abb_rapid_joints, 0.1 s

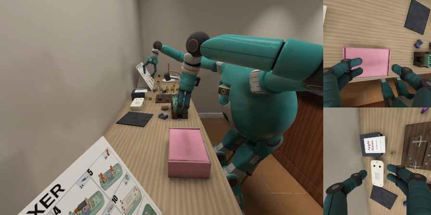R joints 92 71 -37 73 -105 95 17, 650 -394 247, 38 1 -93, -93 -3 -38, 43, tips 0 -31 145, 12 30 146, -12 30 147. L joints 103 106 -63 115 -65 81 -54, 441 332 249, 21 -21 -95, -4 -98 21, 60, tips 0 39 137, 12 -39 139, -12 -38 139. Torso joints 418. Base. Camera 485 864 479, 4 -91 -40, -100 -4 -3
T_ROB_R: MoveAbsJ [91.8,71.2,-37.1,73.1,-104.8,94.8,17.5], vmax, fine, tool0;
T_ROB_R: g_MoveTo 43.4;
T_ROB_R: Set_thumb [0.0,-31.0,145.2];
T_ROB_R: Set_index [11.5,29.5,146.5];
T_ROB_R: Set_middle [-11.5,29.5,146.6];
T_ROB_L: MoveAbsJ [103.1,106.5,-62.5,115.5,-65.3,81.1,-54.0], vmax, fine, tool0;
T_ROB_L: g_MoveTo 60.1;
T_ROB_L: Set_thumb [0.0,39.1,137.4];
T_ROB_L: Set_index [11.5,-38.5,139.1];
T_ROB_L: Set_middle [-11.5,-37.8,138.7];
Set_torso [418.0];
Set_base [0.0,0.0,0.0];

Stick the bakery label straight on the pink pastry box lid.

T_ROB_R: MoveAbsJ [91.8,71.3,-37.1,73.4,-104.8,94.9,17.7], vmax, fine, tool0;
T_ROB_R: g_MoveTo 43.6;
T_ROB_R: Set_thumb [0.0,-30.8,145.2];
T_ROB_R: Set_index [11.5,29.8,146.7];
T_ROB_R: Set_middle [-11.5,29.8,146.8];
T_ROB_L: MoveAbsJ [103.1,106.7,-62.6,115.5,-65.2,81.0,-54.3], vmax, fine, tool0;
T_ROB_L: g_MoveTo 60.2;
T_ROB_L: Set_thumb [0.0,39.1,137.3];
T_ROB_L: Set_index [11.5,-38.4,139.2];
T_ROB_L: Set_middle [-11.5,-37.5,138.3];
Set_base [8.0,-22.6,-0.1];
